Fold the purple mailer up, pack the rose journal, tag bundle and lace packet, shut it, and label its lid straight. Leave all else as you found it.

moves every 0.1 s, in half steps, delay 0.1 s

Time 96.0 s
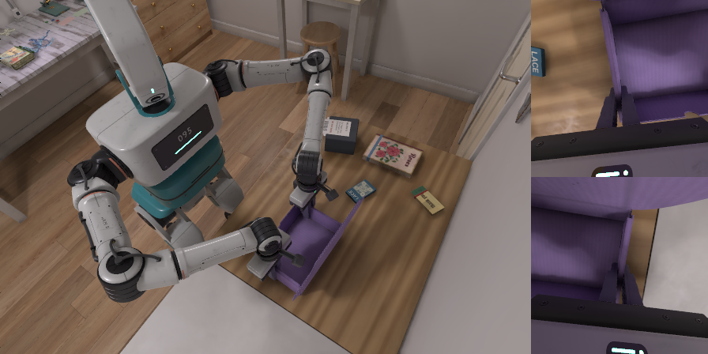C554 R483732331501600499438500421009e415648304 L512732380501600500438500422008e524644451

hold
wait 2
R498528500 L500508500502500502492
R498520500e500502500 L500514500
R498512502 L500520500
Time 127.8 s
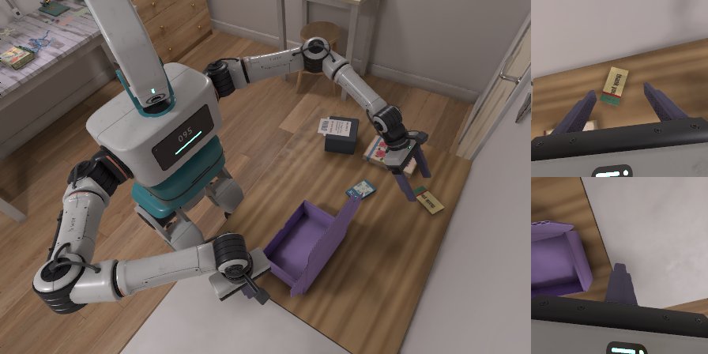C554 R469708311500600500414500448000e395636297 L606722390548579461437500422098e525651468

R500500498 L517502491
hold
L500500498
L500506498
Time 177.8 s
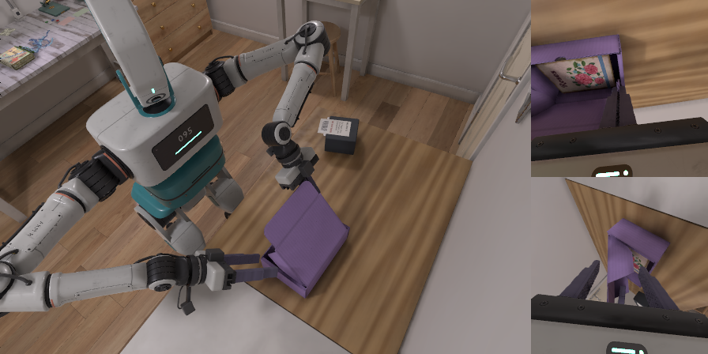C554 R481700326580555525443556560080e358637295 L520707372542584466561501579002e520628460

R502504502491474494505e490556492
R505504503490472492500
R507506505490470490500
R519510513497476486500
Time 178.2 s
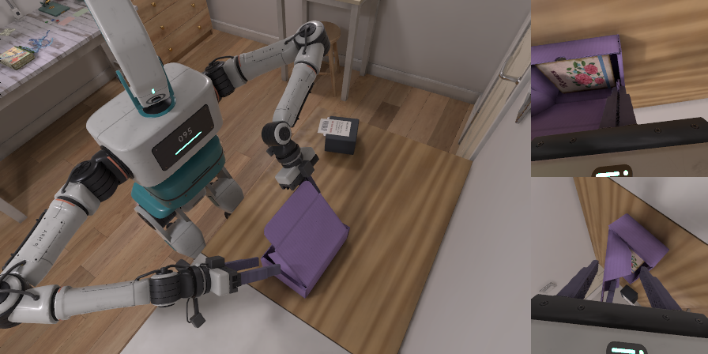C554 R482701327576553537435563543085e357648293 L520707372542584466561501579002e520628460

R533516522509486484500
R540520527517496482500
R544520528519500482495
R532514518514500487500
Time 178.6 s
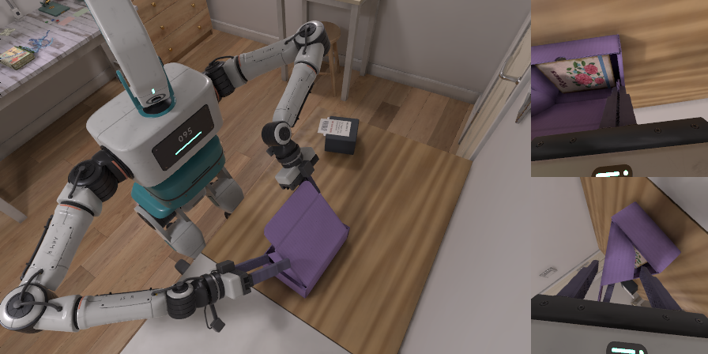C554 R490705332579538549441568544085e364662292 L520707372542584466561501579002e520628460

R514506508507500495500
R502500502502502500495
R498500500
R498500498500500500495
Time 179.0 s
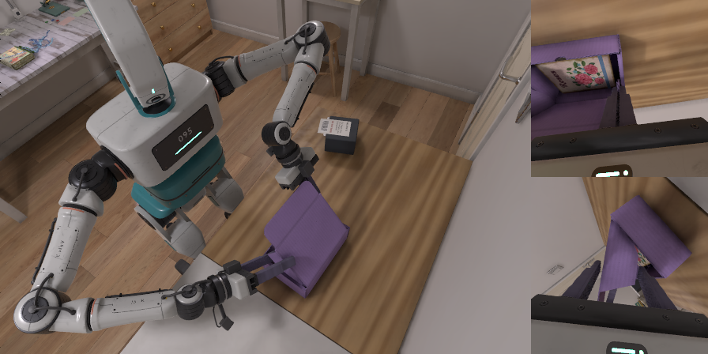C554 R492705333580535549442567546076e366665292 L520707372542584466561501579002e520628460

hold
R500502500500500500495
hold
R500500500500500500495
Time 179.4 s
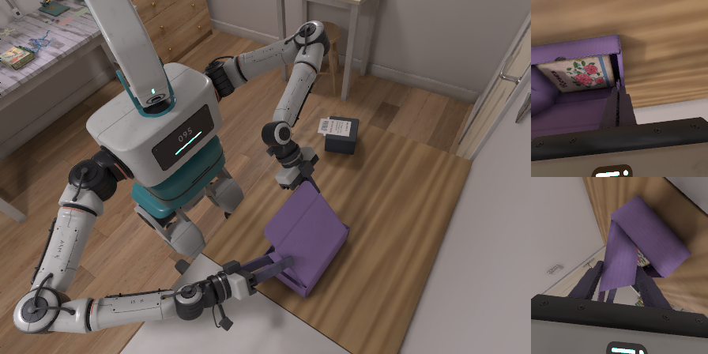C554 R492706333580535549442568546066e365665292 L520707372542584466561501579002e520628460

hold
R500502502500500500495
hold
R500502500500500500495
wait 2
L500500500500500500513
hold
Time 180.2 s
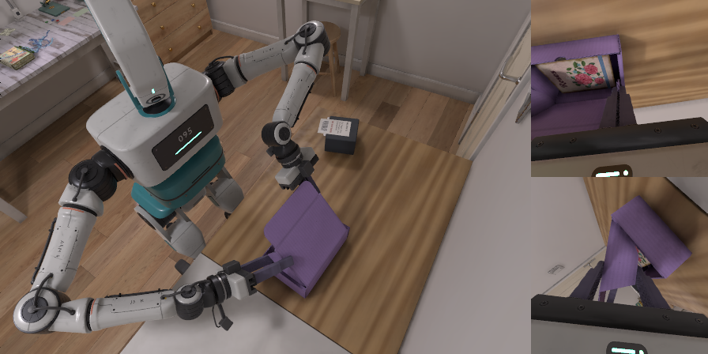C554 R492705333580534549443568546063e365665292 L520707372543584466561501579002e520628460

hold
hold
L496496503
L482478514
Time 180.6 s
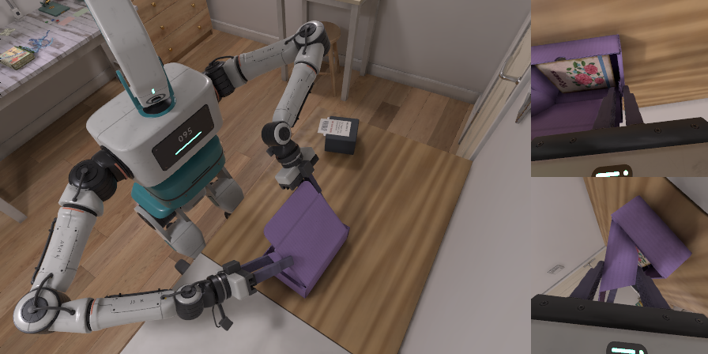C554 R492705333580534549443568546063e365665292 L520707372543584466561501579015e520628460

L470462524
L474466525500502500500
L488478521
L509486525
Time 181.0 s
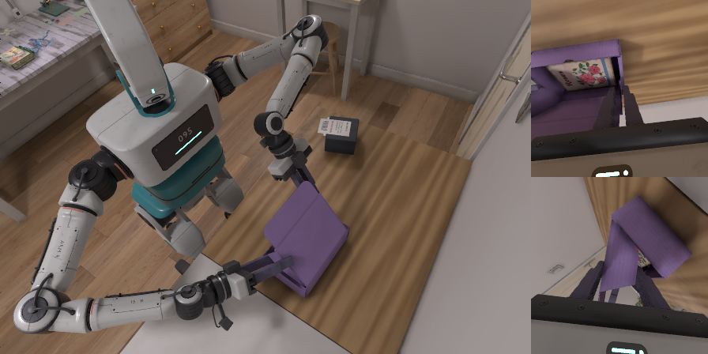C554 R492705333580534549443568546063e365665292 L516701376542584466562501579015e519625464

L522488528e496496542
L527486521502504500500e495496538
L526476509506510499508
L527460495510520498500
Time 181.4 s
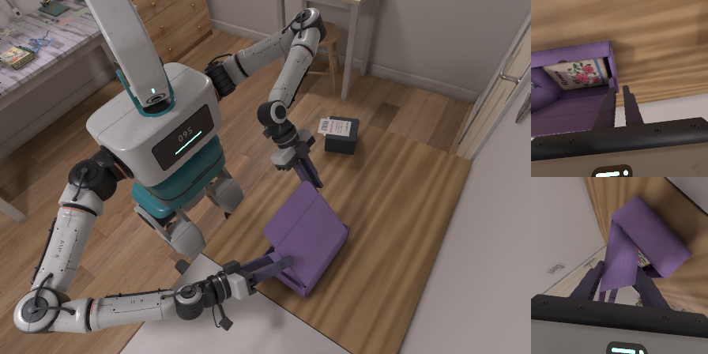C554 R492705333580534549443568546063e365665292 L520697381542584465564500577015e518624474

L527444482513530495517
L522438469517540495500
L512438459521546494521
L490452451523550491500
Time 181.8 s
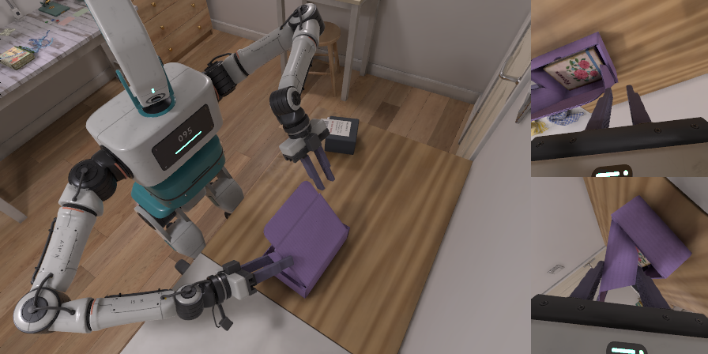C554 R492705333580534549443568546063e365665292 L525684376536587465581490558039e517621472

L471468447525554491507
L461478445525556493500
L456480443525556493508
L456478441525556491500e481480422
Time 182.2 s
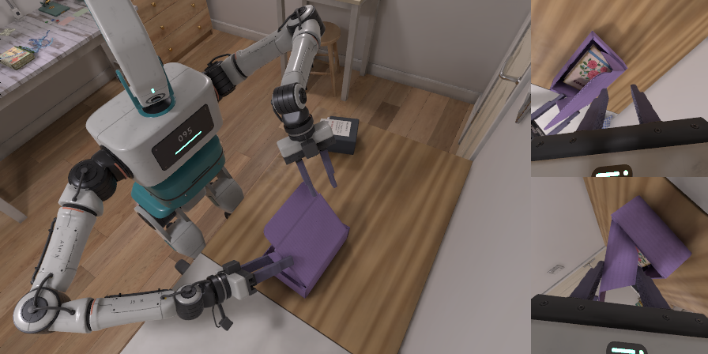C554 R492705333580534549443568546063e365665292 L518677365527591470596478518054e515617457

L458478441525556491507e476484421
L458480443523556491500e474490419
L459486445523554493503e470496420
L459498449521548494500
